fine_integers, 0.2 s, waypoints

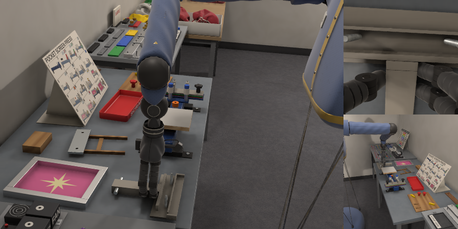R 628 208 29, 0 1 -100, 4 100 1, 35, tips 0 -29 176, 15 29 178, -15 29 178. Base. Camera 487 1346 801, 7 -90 -42, -99 -10 5
62751,20779,2921,552,31391,116,3547,0,-2909,17608,1517,2879,17778,-1517,2898,17784,0,0,0

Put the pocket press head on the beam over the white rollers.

62748,20804,2910,356,31365,27,1881,0,297,16246,1517,220,16845,-1517,234,16856,0,67,2
